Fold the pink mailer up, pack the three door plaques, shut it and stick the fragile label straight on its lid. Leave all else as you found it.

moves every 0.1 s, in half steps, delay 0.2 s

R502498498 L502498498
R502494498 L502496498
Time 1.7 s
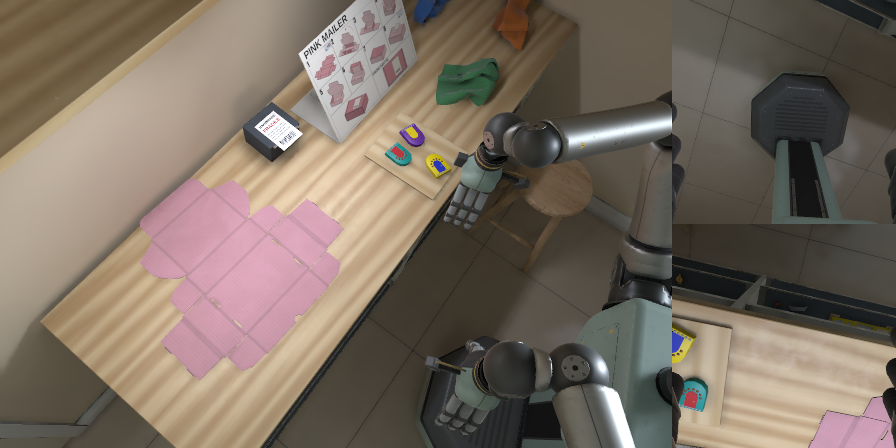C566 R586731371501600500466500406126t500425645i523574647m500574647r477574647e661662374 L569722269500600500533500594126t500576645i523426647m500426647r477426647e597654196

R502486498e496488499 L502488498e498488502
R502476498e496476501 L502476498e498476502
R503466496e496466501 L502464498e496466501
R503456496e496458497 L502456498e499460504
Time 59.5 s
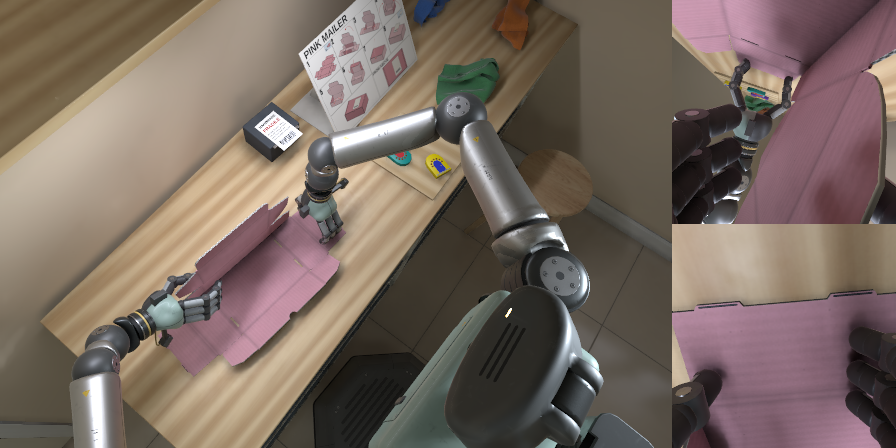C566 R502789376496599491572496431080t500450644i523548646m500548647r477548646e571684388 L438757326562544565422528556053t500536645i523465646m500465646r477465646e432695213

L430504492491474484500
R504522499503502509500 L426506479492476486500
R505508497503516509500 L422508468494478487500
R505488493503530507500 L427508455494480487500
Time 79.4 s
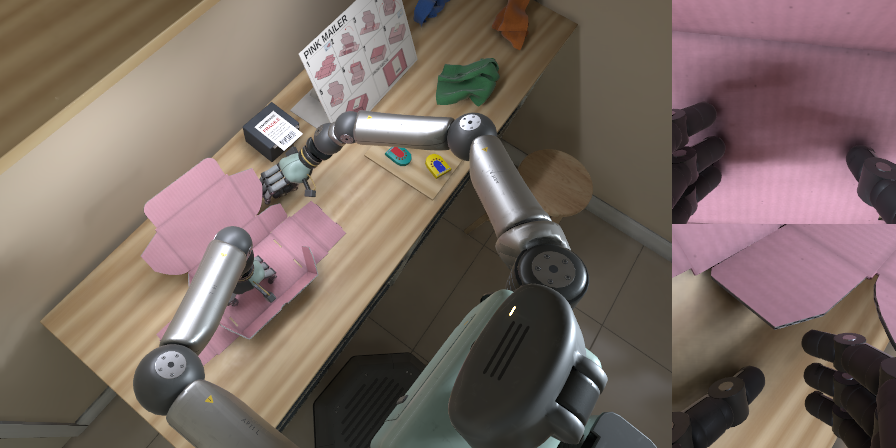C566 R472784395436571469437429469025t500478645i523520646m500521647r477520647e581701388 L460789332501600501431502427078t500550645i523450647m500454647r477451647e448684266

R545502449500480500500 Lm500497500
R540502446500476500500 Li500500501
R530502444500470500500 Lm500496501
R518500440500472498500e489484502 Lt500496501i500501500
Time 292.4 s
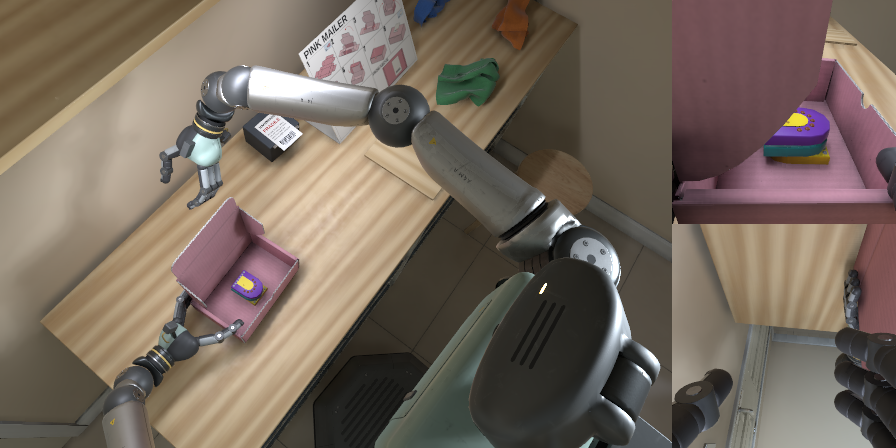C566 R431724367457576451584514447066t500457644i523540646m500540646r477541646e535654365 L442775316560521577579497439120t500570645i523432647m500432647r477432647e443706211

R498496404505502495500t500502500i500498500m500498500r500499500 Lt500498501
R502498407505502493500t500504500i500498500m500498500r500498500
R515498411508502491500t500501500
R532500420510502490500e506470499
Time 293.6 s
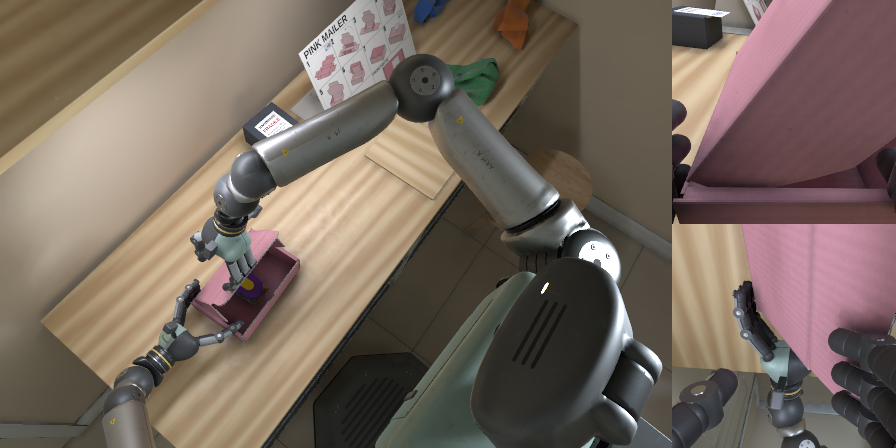C566 R454730324475594479584510447060t500461644i523536646m500538646r477539646e540638366 L442775316560521577579497439120t500570645i523432647m500432647r477432647e443706211

R517526474507502495500i500503501
R516526478507500497500i500503500
R516526476507500497500i500503500
R516526476505502497500
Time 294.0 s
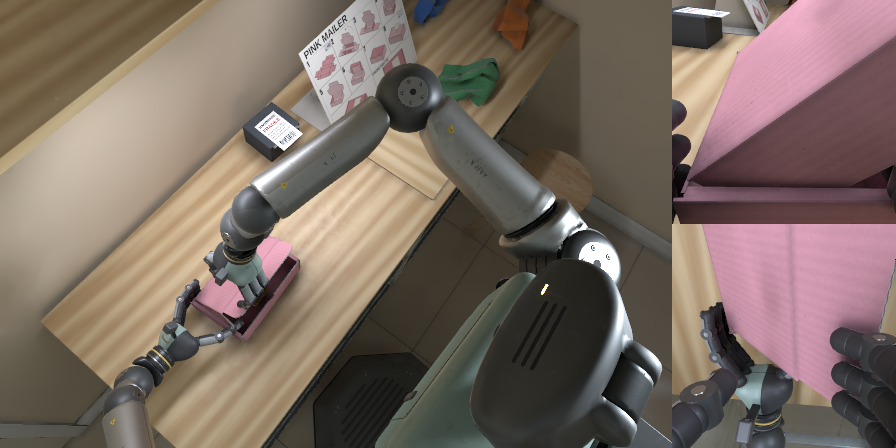C566 R460737318480597488584511447060t500461644i523537647m500538646r477539646e535638361 L442775316560521577579497439120t500570645i523432647m500432647r477432647e443706211

R515528482504500501500
R514532490504500503500
R513534494503500507500i500505501
R509538497504500511500e497518504
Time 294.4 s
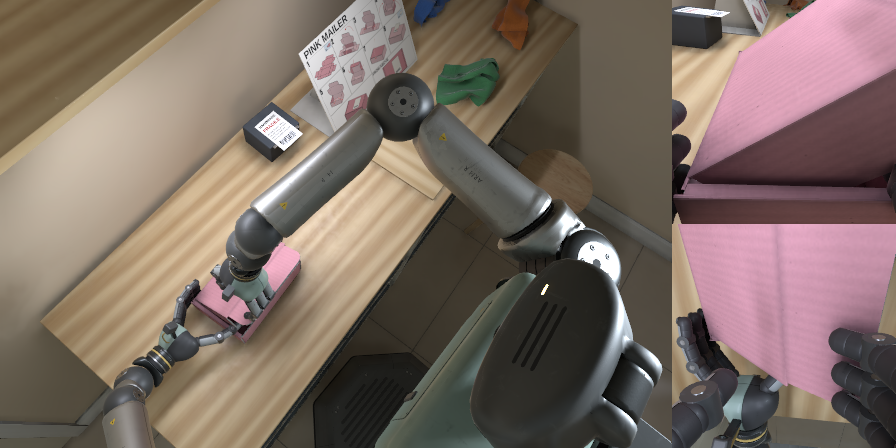C566 R463743314481598492584512447060t500461644i523536646m500538646r477539646e532640359 L443775316560521577579497439120t500570645i523432647m500432647r477432647e443706211

R504538501506500511500i500506501
R497536504508500514500
R493536507509500516500i500506501
R490532508507500515500
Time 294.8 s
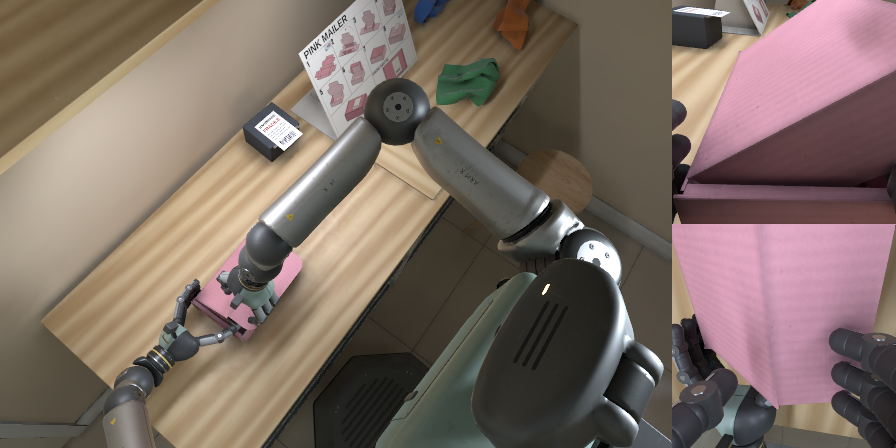C566 R464750313475597496583519448060t500461644i523537646m500538646r477538646e531643359 L443775316560521577579497439120t500570645i523432647m500432647r477432647e444706211

R485528514508502514500i500504501
R479524517508502514500i500501501
R477522518503500507500i500498501
R476516520
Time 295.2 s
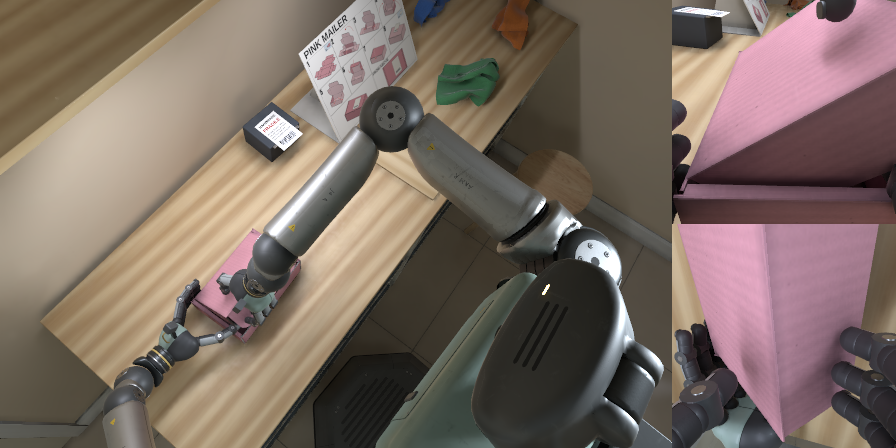C566 R461756315466594501580530449060t500461644i523544647m500538646r477538646e530647358 L443775316560521577579497439120t500570645i523432647m500432647r477432647e444706211

R483510515498500500500i500495500
Ri500495500
Ri500494500m500498501
Ri500494500
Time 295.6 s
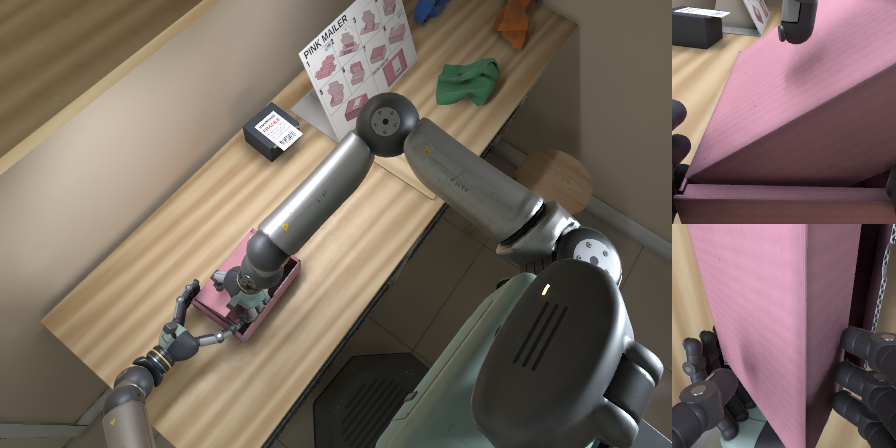C566 R457759317466594501580530449061t500461644i523543647m500539646r477538646e529650358 L442775316560521577579497439119t500569645i523432647m500432647r477432647e444706211

Ri500494500 L503510496505502505500
Ri500494499 L502502498505508505500
Rm500498500 L502494502505512505500
Ri500495500m500499500 L499484504503514505500t500499500
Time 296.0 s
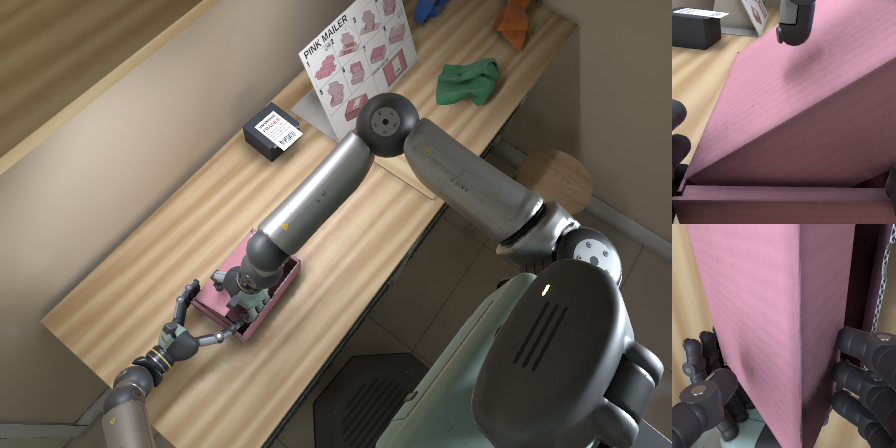C566 R457759317466594501580530449060t500461644i523540647m500538647r477538646e529650358 L443775316561521576578497438118t500568645i523432647m500432647r477432647e443706212

Ri500496500 L498478502503516505500t500500499
Rm500501499 L495482493504518503500t500501499
Rt500500501i500496500m500501500 L490490486502518500500t500502499
Rm500501500 L487494483500516500500t500502500
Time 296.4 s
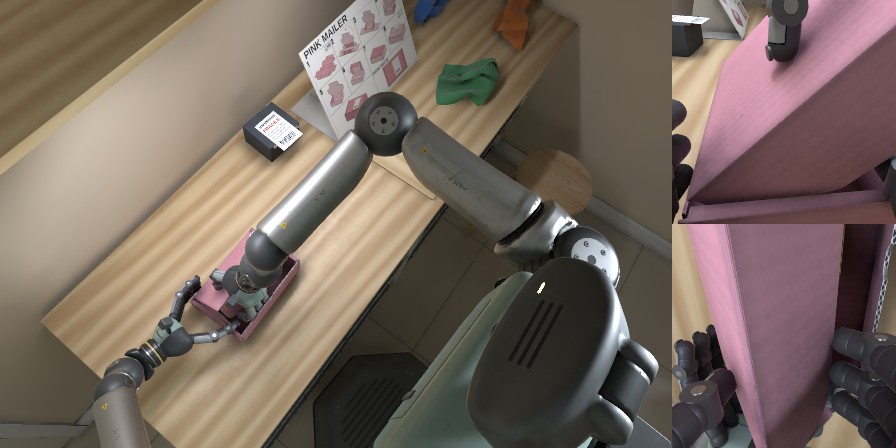C566 R457759318465594501580530449060t500460644i523538647m500537647r477538646e529650358 L442772316569521570571499430117t500567645i523432647m500432647r477432647e441703218

R502502500 L487494483500514502500
R502512500494500489500 L494494489500510502500
R502522500487500480500i500497500
R504524499489498482500t500506499m500496499r500498500
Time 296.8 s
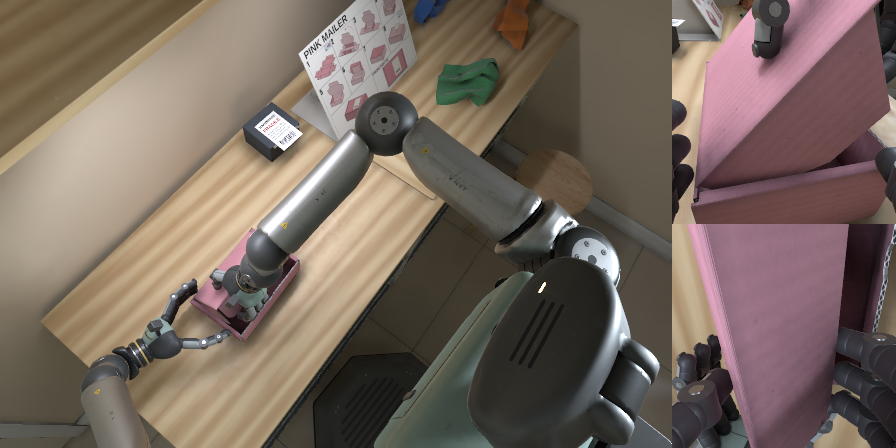C566 R457759318466594501580529448064t500458645i523537647m500539647r477538646e529650358 L439771312576521562563500422119t500570645i523432647m500432647r477432647e441699227

R509524497494498489500t500513499i500495499m500493499r500496500 L502500500
R511524496499500496500t500521497i500490498m500490499r500491499
R511522496502500502500t500524496i500486498m500489499r500490499
R513518494501500504500t500515498i500491499m500493500r500495500
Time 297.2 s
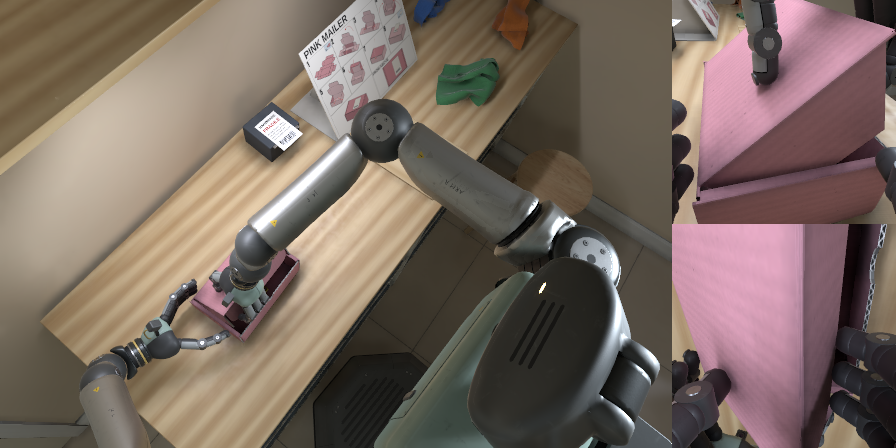C566 R457763317475597495583519447061t500459645i523539647m500537646r477536646e528653357 L439771312577521561562500422120t500570645i523432647m500432647r477432647e441699228

R517516493501500504500t500508499i500494500r500496500
R520514491500500500500t500501501i500498500m500499500r500499500e495508495
R520514491497500493500t500499501i500499500r500499500e492506490
R515508493491500482500m500500499r500500499
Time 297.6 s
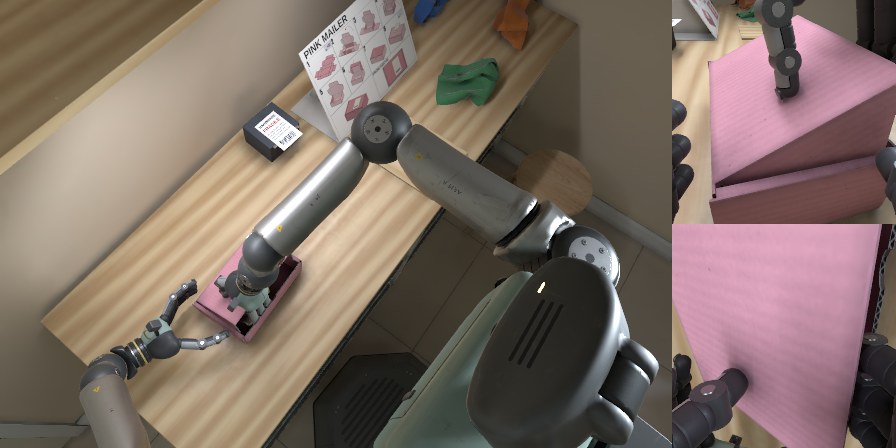C566 R459766316471596497582523448047t500467644i523532646m500532647r477532646e528655358 L439771312577521561562500422120t500570645i523432647m500432647r477432647e441699228

R511502496485500471500t500502500i500501500r500501500
R507500497484500465500t500503500m500501500
R506502499484500463500
R504506499482500460500t500504500r500498500
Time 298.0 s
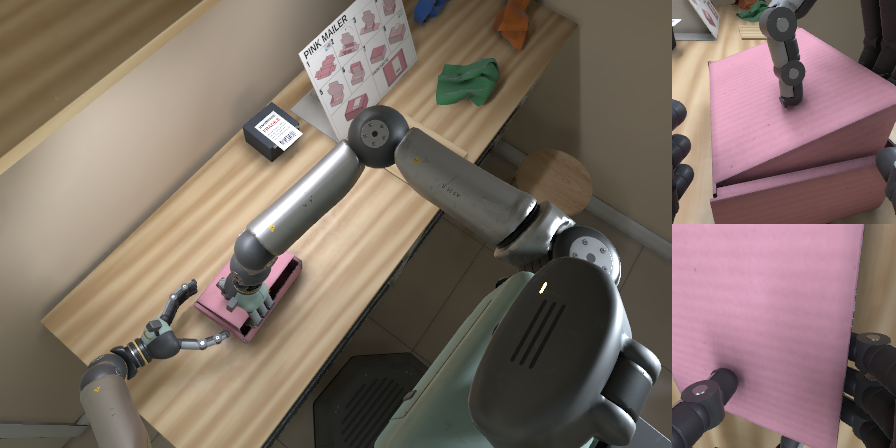C566 R461767315485598491584508447057t500460645i523534647m500535646r477535647e526656356 L439771312577521561562500422120t500570645i523432647m500432647r477432647e441699228

R504510501484500461500
R504516501490498466500t500508500i500494499m500494499r500494499
R502514500494498475500t500511499i500491499m500493499r500494499
R505506497496500485500t500500501i500503500m500503500r500503500
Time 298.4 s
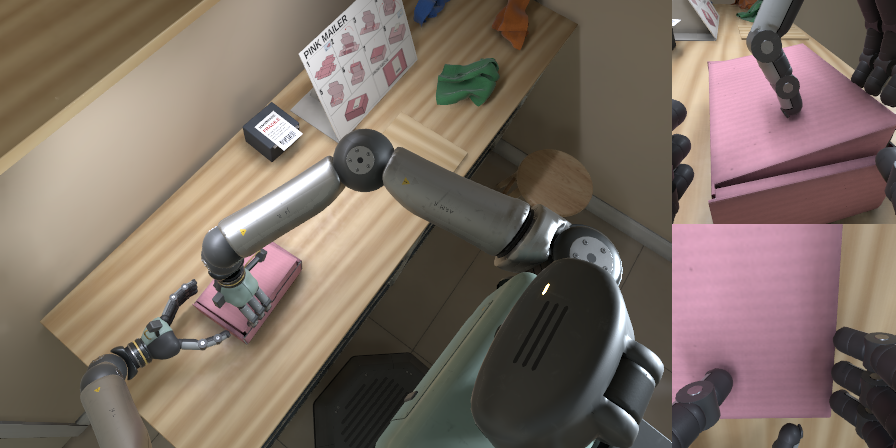C566 R461767315509598482583482447060t500459645i523537647m500536647r477536647e520658347 L439771312576521561562500422120t500570645i523432647m500432647r477432647e441699228

R509504495495500491500t500497500
Rt500495500
Rt500496500
hold
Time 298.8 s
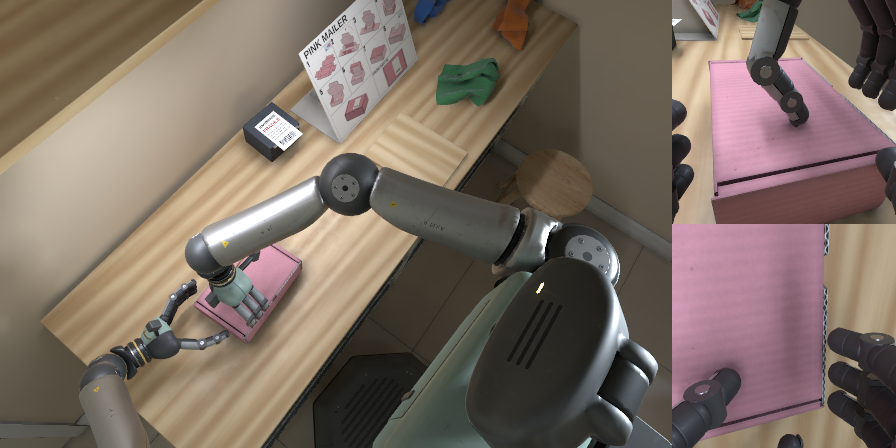C566 R461768314519596479581473448058t500462645i523537647m500537646r477537647e516662338 L439771312577521561562500422120t500570645i523432647m500432647r477432647e441699228

Rt500497501
R504498501t500500501i500498500m500498500r500498500 L503496496t500498500i500502500m500502500r500501500
R505478505t500504500i500495500m500495500r500495500 L494486479t500495500i500505500m500506500r500505500
R504454511t500505500 L484474463t500491500i500508500m500509500r500508500
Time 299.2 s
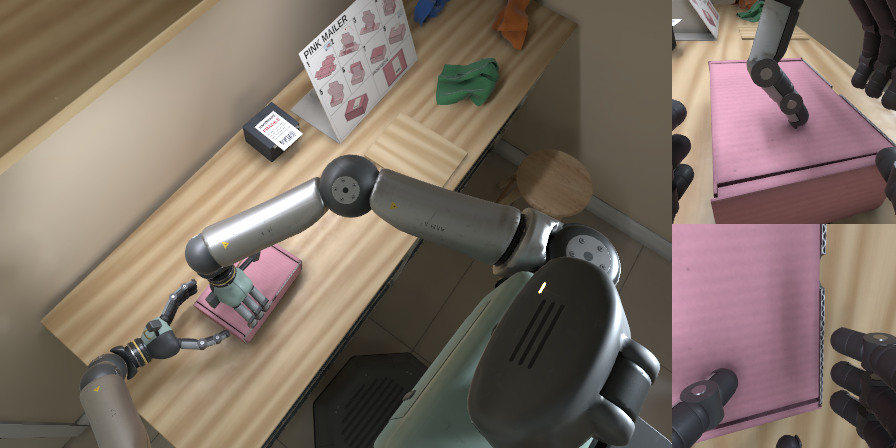C566 R461768314519596479581473448060t500461645i523538647m500538646r477537647e516662337 L439771312577521561562500422119t500570645i523432647m500432647r477432647e441699228

R504440513t500505500i500495500m500495500r500495500 L480468452t500490500i500510500m500510500r500510500e486478463
R506442511502506498500t500505500i500495500m500495500r500495500 L482470454502502502500t500491500i500510500m500510500r500510500e487478467
R507464507508542491500t500505500i500495500m500495500r500495500 L487474471508508512500t500494500i500511500m500510500r500511500e490476490
R506488503515582482500t500501500i500499500m500499500r500499500 L496482489512514522500t500495500i500511500m500511500r500511500
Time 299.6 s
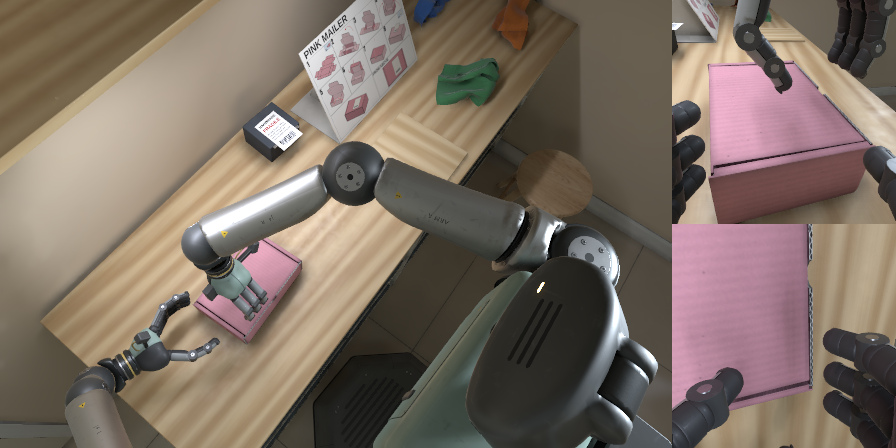C566 R461759317519596479581473448050t500465645i523532647m500533647r477532647e517657339 L434766304576521561562500422099t500560645i523442647m500443647r477442647e438695222

R506500503518600477500t500507498i500496499m500497499r500496499 L498486498515516531500t500494500i500511500m500511500r500511500
R506500503520602477500t500502500i500498500m500499500r500499500e495522491 L496486497517518531500t500493499i500511500m500512500r500511500
R504500499520602477500t500504500i500498500m500498500r500498500e493510491 L497484495515518531500t500491499i500511500m500512500r500511500
R505498497520602479500t500509498i500495499m500495499r500495499e497504493 L499484494515518531500t500491500i500512500m500512500r500512500
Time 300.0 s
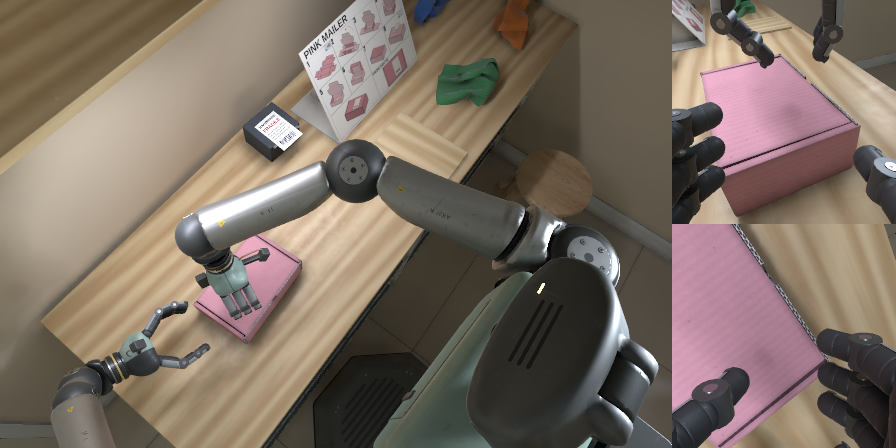C566 R461756317519596479533474409042t500470644i523528646m500529646r477528646e518658341 L432762301578529556553518417080t500554645i523455647m500456647r477455647e435688219

R504498499520602479500t500500501i500501500m500499500r500501500e497504493 L499484494517518531500t500490500i500512500m500511500r500512500
R507498507520600481500i500501500r500501500e502500502 L497484495517518531500t500490500i500512500m500511500r500512500
R517496533511574494500t500496501m500502501e524496547 L499488496515516531500t500490500i500512500m500511500r500512500
R524488561507550507500e552492588 L496484497515516531500t500490500i500505500m500505500r500506500e493460505
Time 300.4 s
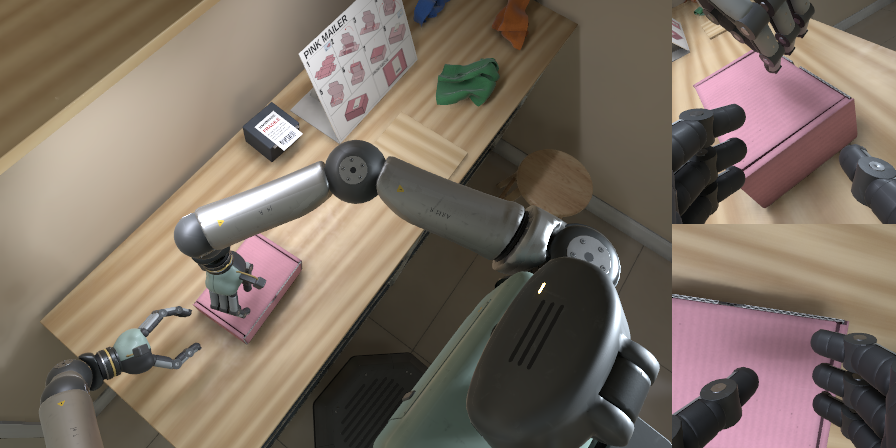C566 R462756317519596480458489410035t500474644i523526646m500526646r477526646e518659341 L431760300577541549534539415056t500544645i523469647m500470647r477469647e433678219

R531486576504536515500e567494597 L500486498515518531500t500489500i500505500m500505500r500505500e494466501
R532486574504532515500 L501486496515518531500t500488500e496470497
R526480573503534517500 L497480495517516531500i500501500m500501500r500501500
R528486572503534517500 L497486491515516531500t500492498i500506499m500505499r500505499
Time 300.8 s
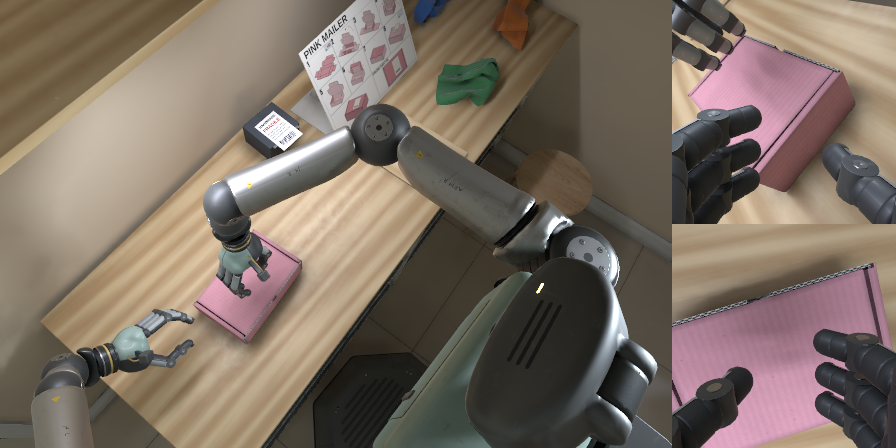C566 R466754330506598480427491432040t500471645i523527646m500528647r477527646e528657358 L430758299572553545512555417036t500532645i523478647m500478647r477478647e432669219

R530488574504534515500 L497486491515518531500t500499500i500501500m500501500r500501500e499474494
R530488572504534515500 L499484496515518531500t500497500e498484487
R528488574506534515500 L499486496515518531500t500494499i500502499m500502499r500502499e500486486
R528486574506534515500 L499486496515518531500t500486496i500506498m500506498r500506498e501488484
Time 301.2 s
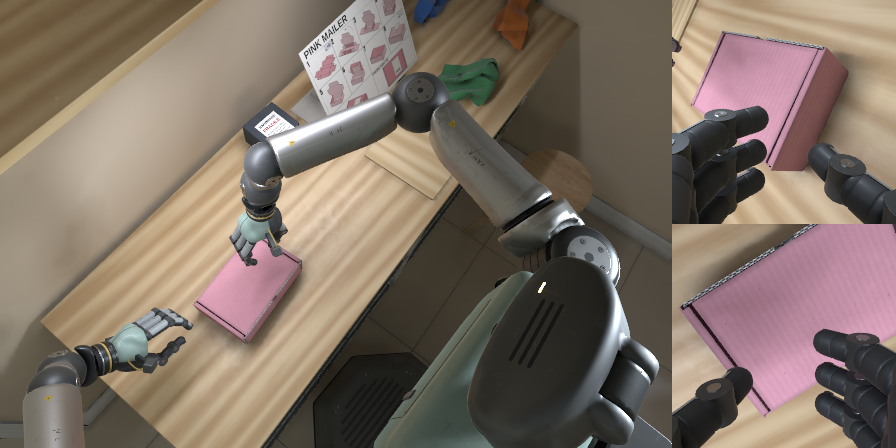C566 R471752346490598483414483453040t500471645i523527646m500528647r477527646e545657374 L428755298563564544488564424026t500525645i523481647m500481646r477481647e432661216

R528488576504534515500 L497484495517518531500t500499500i500499500m500498500r500499500e500490478
R526492573504534515500 L499486494517518531500e502496474
R524494575505534517500 L499484494515518531500t500505502m500496501r500496501e501500472
R522496575505534517500e561522521 L499486496513516529500e500504474
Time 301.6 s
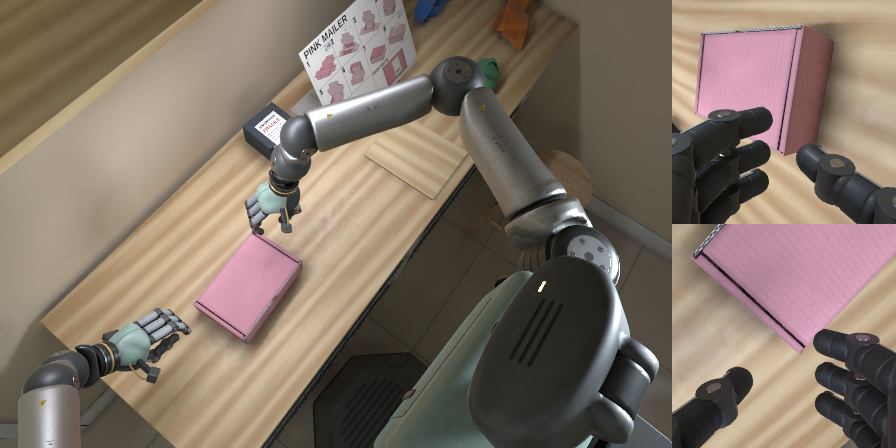C566 R476749362475596491407474475040t500470645i523527646m500528647r477527646e561657384 L427752297553572544463567436018t500518643i523483646m500482646r477483646e432658210

R520500574504534515500 L498492498509510518500e500502488
R517506576504534515500
R511506575506534515500 L502498500
R513510575506534515500
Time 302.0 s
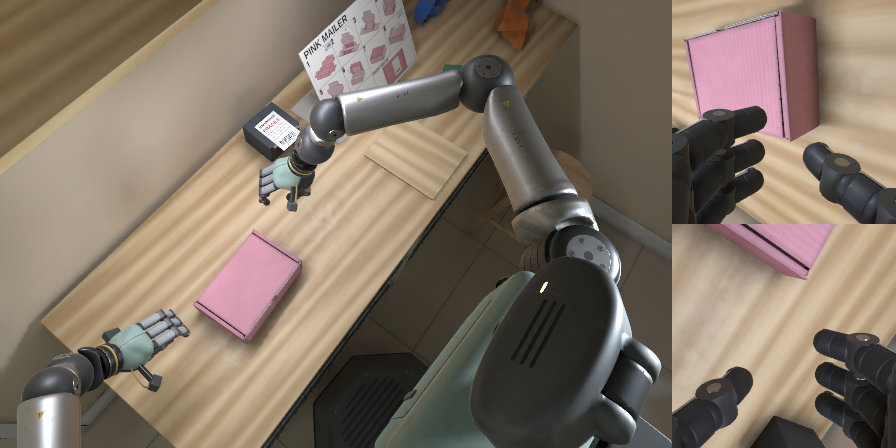C566 R480749379463593502407463499040t500470645i523527646m500528647r477527646e575661389 L426750296545577546446564446024t500522645i523480646m500480646r477480646e433658203

R514510573506534515500
R513510575506536515500
R512508573505534517500
R512510573505534517500e518512501
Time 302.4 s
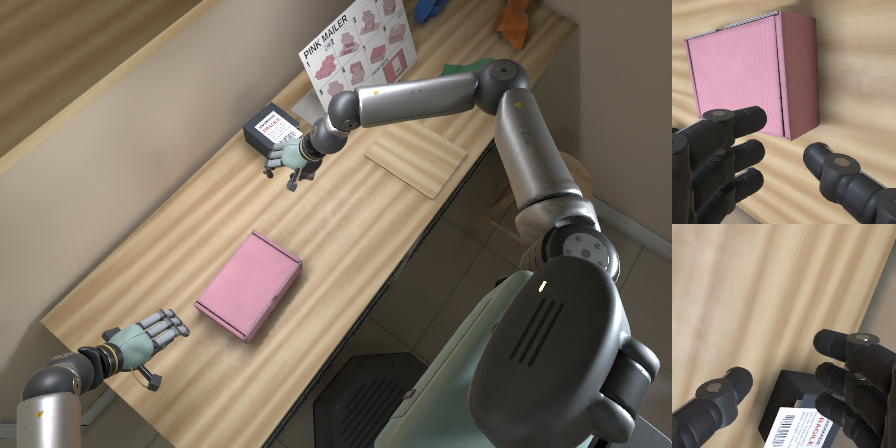C566 R482751396455588516414453521040t500470645i523527646m500528647r477527646e585665391 L426750296545577546446564446024t500522645i523480646m500480646r477480646e433658203

R511510577505534517500
R510508573506534515500
R512510573506534515500
R510508569506532515500
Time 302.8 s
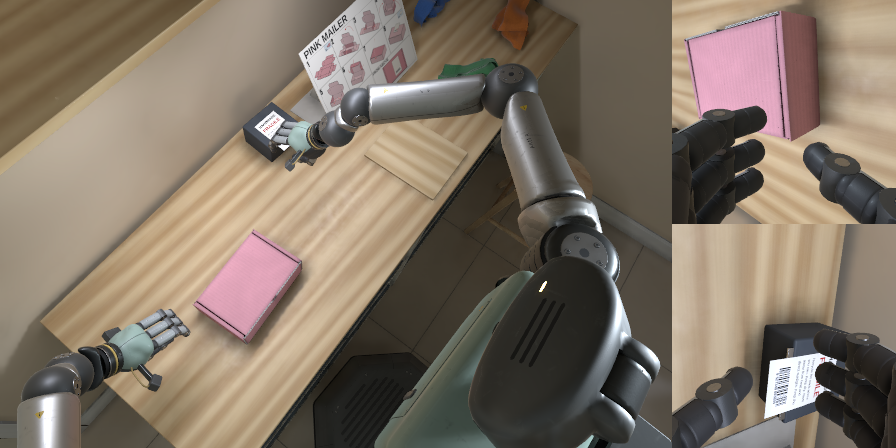C566 R483754413451582531429442540040t500470645i523527646m500528647r477527646e590668391 L426750296545577546446564446024t500522645i523480646m500480646r477480646e433658203

R509506542505520509500
hold
hold
hold
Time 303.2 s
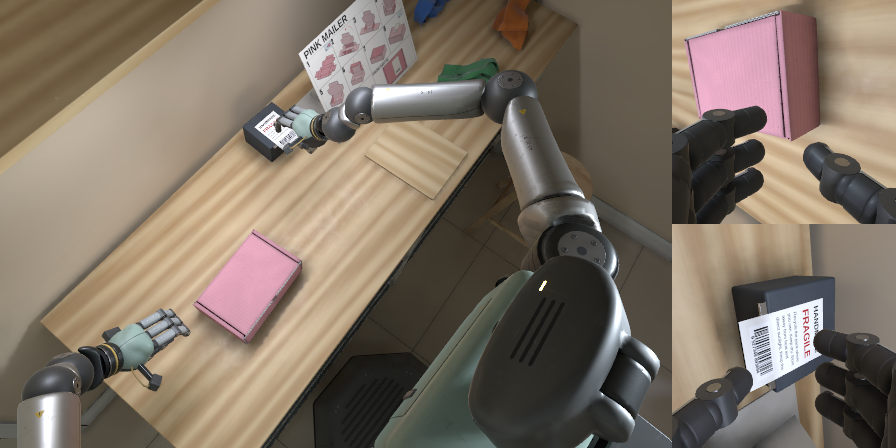C566 R485756425452577542442436550040t500470645i523527646m500528647r477527646e591672391 L426750297545577546446564445024t500522645i523480646m500480646r477480646e433658203

hold
hold
R500498498
R499498496
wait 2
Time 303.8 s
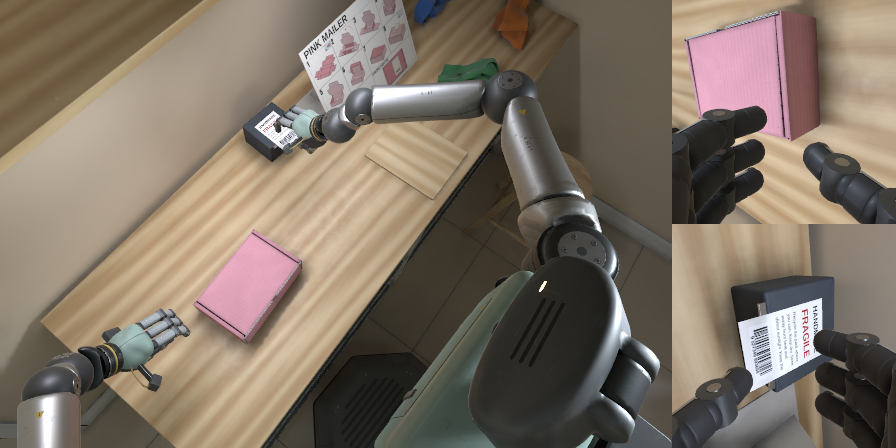C566 R485755425452577542442436550040t500470645i523527646m500528647r477527646e591672391 L426750296545577546446564446024t500522645i523480646m500480646r477480646e433658203

hold
R506518513
R510540526500500502500
R511552528
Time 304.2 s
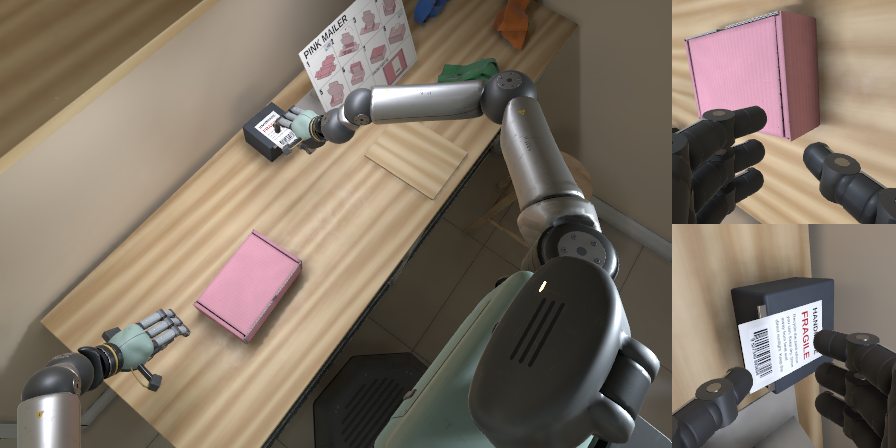C566 R484755424452577542442436550040t500470645i523527646m500528647r477527646e591672391 L426750296545577546446564446024t500522645i523480646m500480646r477480646e433658203

R508554524e483524495
R497552516500500500500e471522493
R488546512e463526492
R479528517e459520491
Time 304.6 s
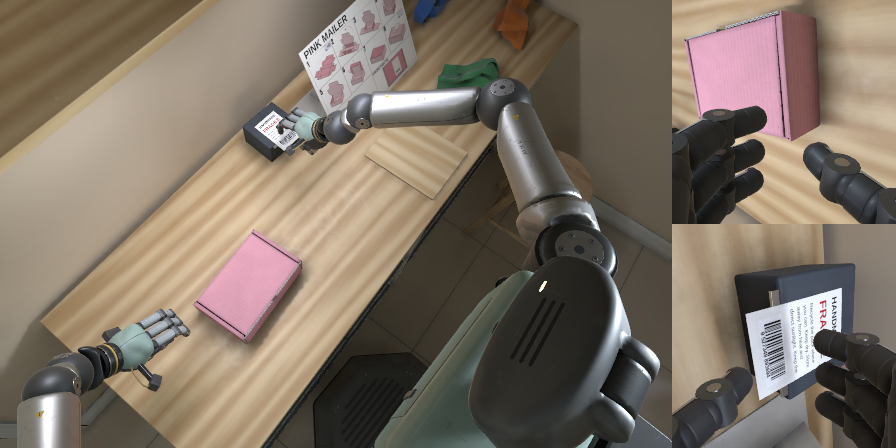C566 R486766430451577542442436550040t500470645i523527646m500528647r477527646e589677390 L426750297545577546446564445024t500522645i523480646m500480646r477480646e433658203

R474508522
R481486517
R495478505
R502472500
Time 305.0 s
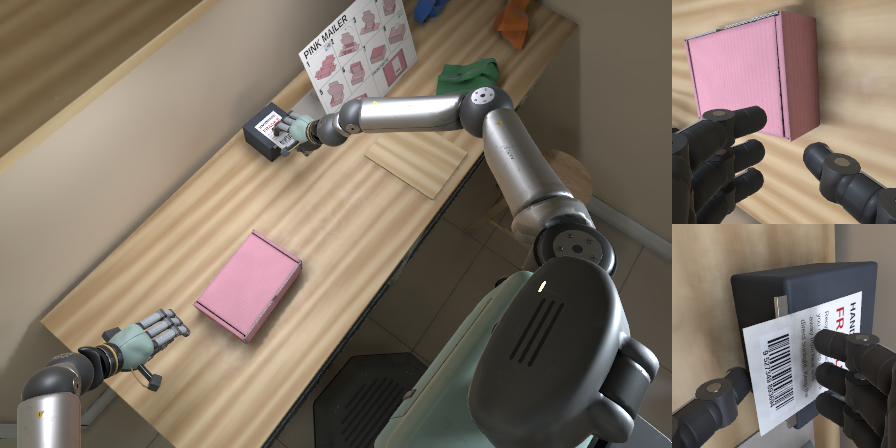C566 R481773434451577542442436550040t500470645i523527646m500528647r477527646e582680388 L426750296545577546446564446024t500522645i523480646m500480646r477480646e433658203

R502474498
R502484498
hold
hold
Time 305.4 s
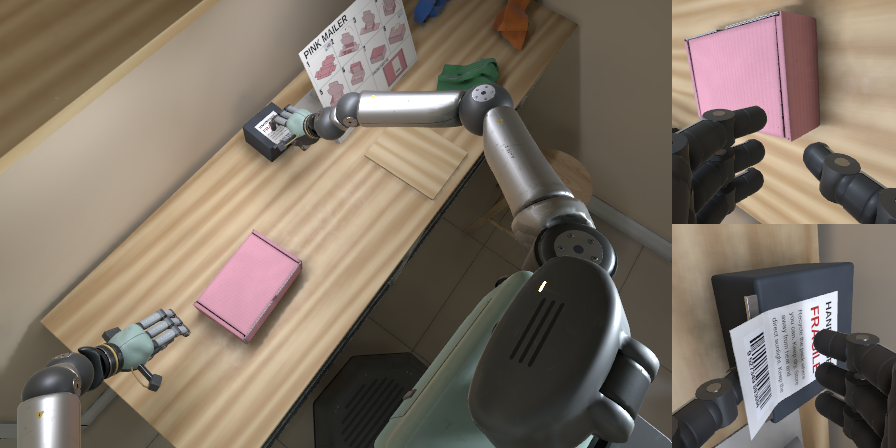C566 R480768435451576542442436550040t500470645i523527646m500528647r477527646e582678389 L426750296545577546446564446024t500522645i523480646m500480646r477480646e433658203

hold
R503500496t500502500i500499500m500498500r500499500
R505500495t500505500i500496500m500495500r500496500
R507502497t500505500m500495500
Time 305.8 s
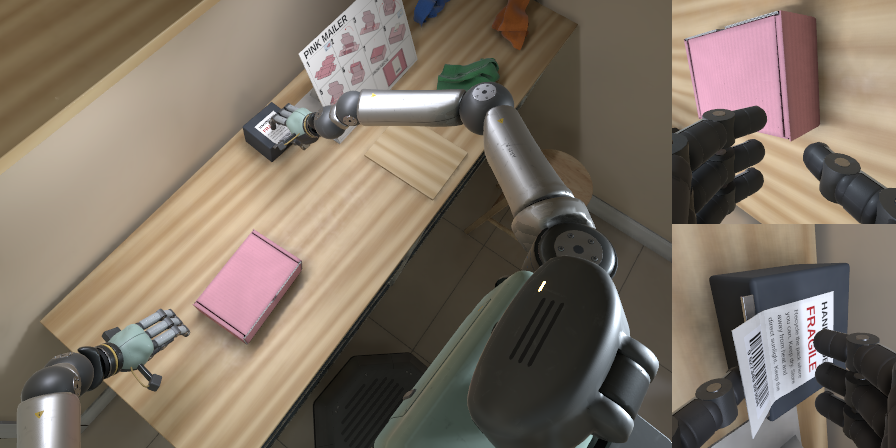C566 R480767435451577542442436550040t500470645i523527646m500528647r477527646e582678389 L426750296545577546446564446024t500522645i523480646m500480646r477480646e433658203

R507502497t500505500i500496500m500495500r500496500
R505502497t500505500i500496500m500495500r500496500
R505500497t500505500i500496500m500495500r500496500
R505500497t500505500i500496500m500495500r500496500
